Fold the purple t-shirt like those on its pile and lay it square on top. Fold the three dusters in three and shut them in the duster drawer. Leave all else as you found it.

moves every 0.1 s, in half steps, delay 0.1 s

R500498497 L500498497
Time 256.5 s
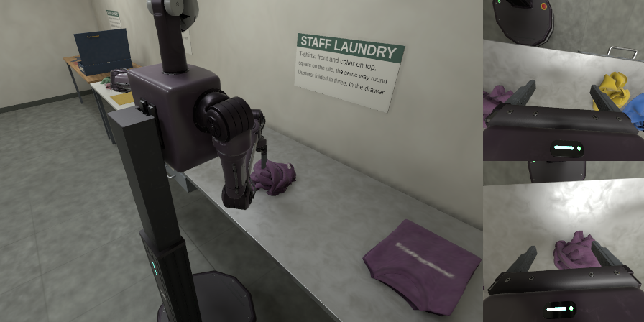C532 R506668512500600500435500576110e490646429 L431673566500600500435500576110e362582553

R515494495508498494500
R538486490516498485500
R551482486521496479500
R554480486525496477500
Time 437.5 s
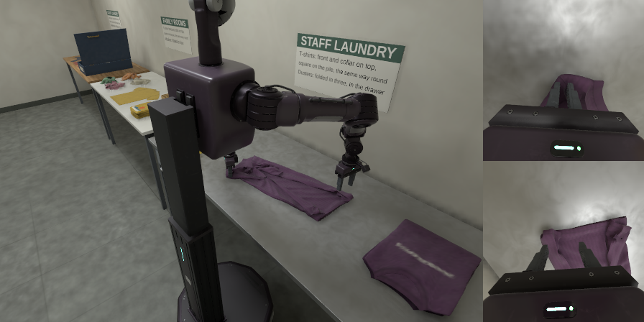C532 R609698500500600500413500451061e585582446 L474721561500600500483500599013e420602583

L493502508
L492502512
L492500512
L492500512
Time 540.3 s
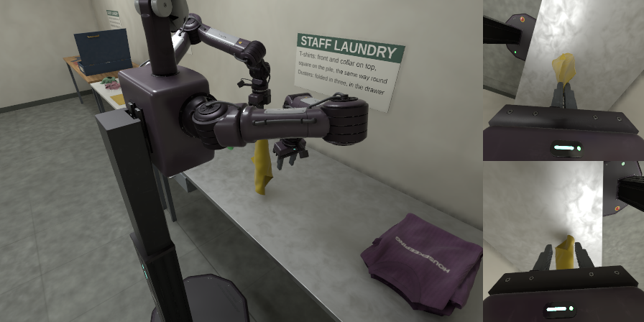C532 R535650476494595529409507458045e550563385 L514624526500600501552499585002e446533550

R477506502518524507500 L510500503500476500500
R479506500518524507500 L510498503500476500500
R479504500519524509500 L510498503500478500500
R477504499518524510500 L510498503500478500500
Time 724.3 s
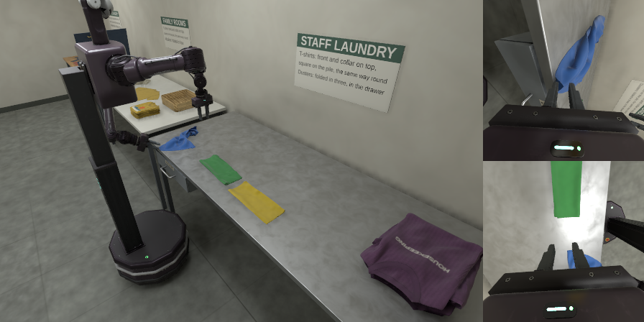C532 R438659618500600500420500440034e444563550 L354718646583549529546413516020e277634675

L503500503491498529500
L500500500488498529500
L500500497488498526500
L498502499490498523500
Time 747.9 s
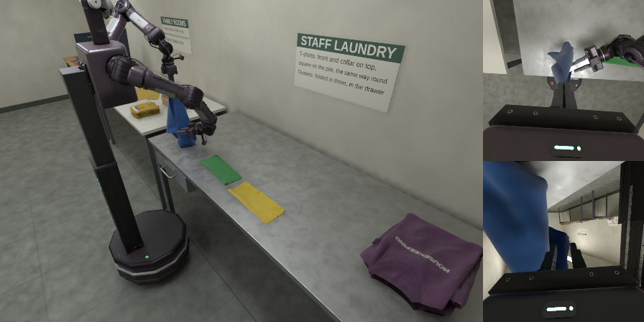C532 R393687637408521533466500406027e435608562 L391622651500600500559500419002e332522688

hold
hold
hold
hold
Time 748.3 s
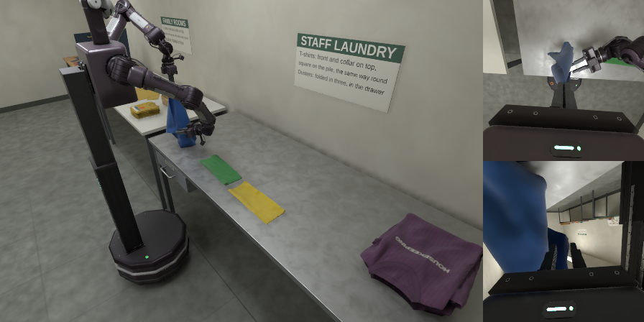C532 R391687637408521533466500406027e434608562 L391622651500600500559500419002e332522688

hold
hold
hold
hold
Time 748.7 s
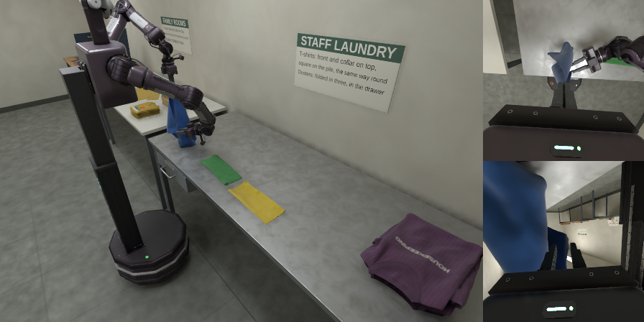C532 R391687637408521533466500406027e434608562 L391622651500600500559500419002e332522688

hold
hold
hold
hold
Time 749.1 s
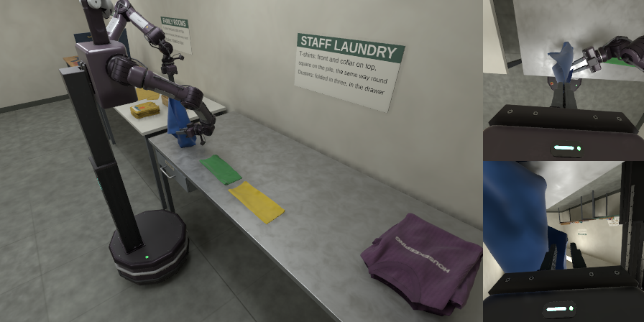C532 R391687637408521533466500406027e434608562 L391622651500600500559500419002e332522688

hold
hold
hold
hold
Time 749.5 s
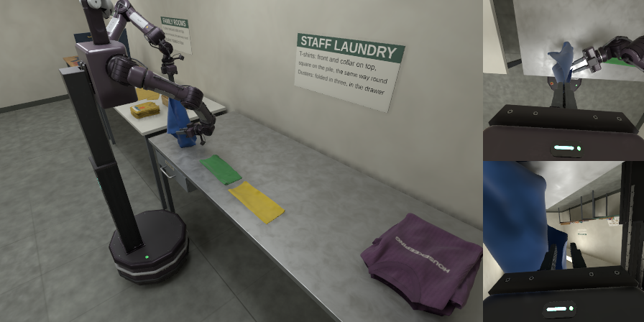C532 R391687637408521533466500406027e434608562 L391622651500600500559500419002e332522688

hold
hold
hold
hold
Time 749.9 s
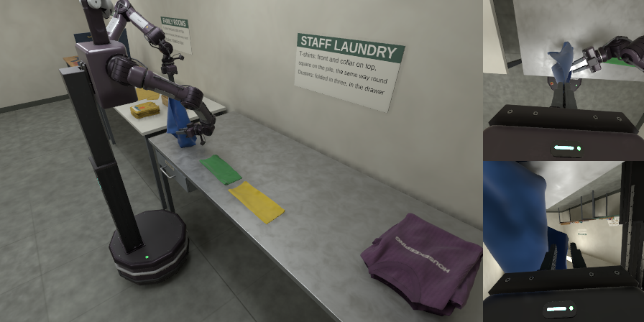C532 R391687637408521533466500406027e434608562 L391622651500600500559500419002e332522688

hold
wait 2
R495500496
R492500491
R491500489
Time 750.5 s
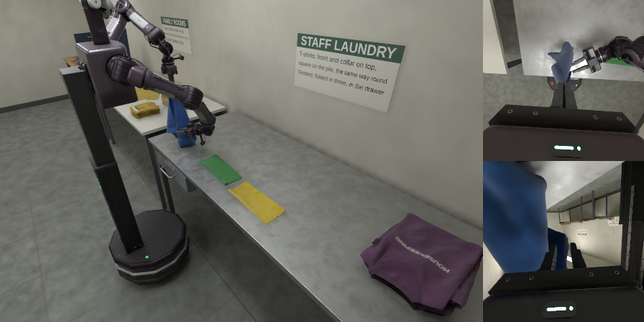C532 R391688637408521533466500406027e435608561 L391622651500600500559500419002e332522688

R491502489502500501497
R490502494
R489502498
R487502502
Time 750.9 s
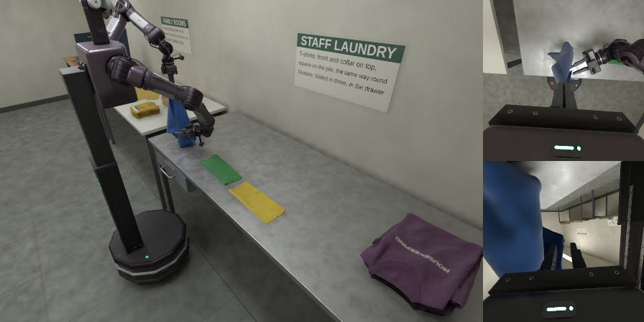C532 R389688635408520533466500406027e434609560 L391622651500600500559500419002e332522688

R487502502
R487502502
R487500502
R492500501
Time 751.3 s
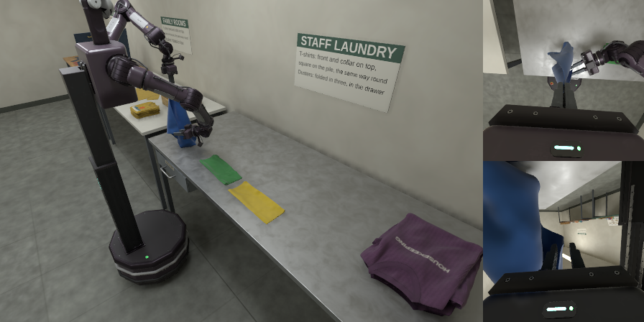C532 R387689636408520533466500406024e434610560 L391622651500600500559500419002e332522688

hold
hold
hold
hold
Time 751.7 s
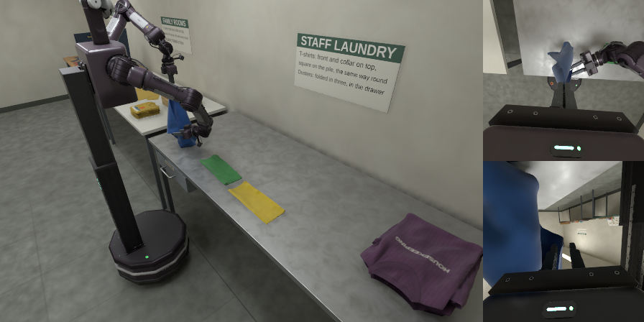C532 R386689636408520533466500406024e434610560 L391622651500600500559500419002e332522688

hold
hold
hold
hold
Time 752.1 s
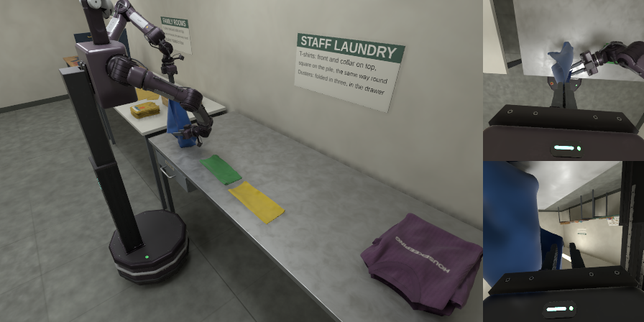C532 R386689636408520533466500406024e434610560 L391622651500600500559500419002e332522688

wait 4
R497498500500500500497
hold
hold
hold
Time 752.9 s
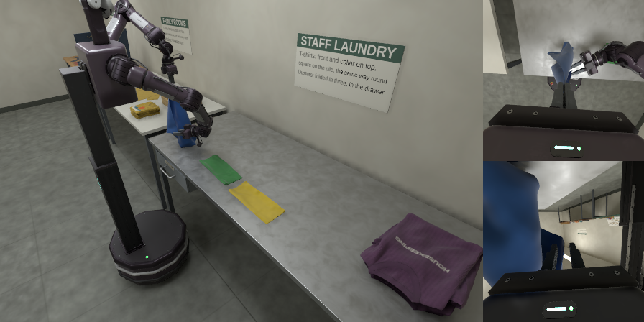C532 R386689636408520533466500406024e434610560 L391622651500600500559500419002e332522688

hold
R497498497498500499497
hold
R498500499500500500497
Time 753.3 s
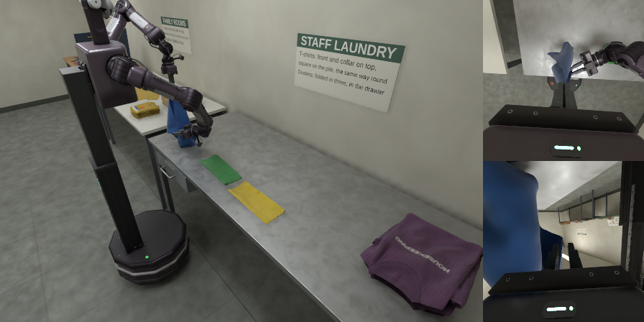C532 R386689636408521533466500406018e434610560 L391622651500600500559500419002e332522688

hold
R497498500501500498497
hold
R498498499500500500497
